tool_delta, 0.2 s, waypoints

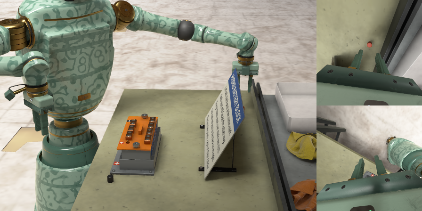R -381 658 1428, 0 100 1, -65 -1 76, 31. L 362 768 2052, -3 100 -1, 100 3 -9, 37. Base. Camera 875, -1 38 93, 100 2 0

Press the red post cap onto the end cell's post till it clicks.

R500500500 L502507541499501501500 B500500500
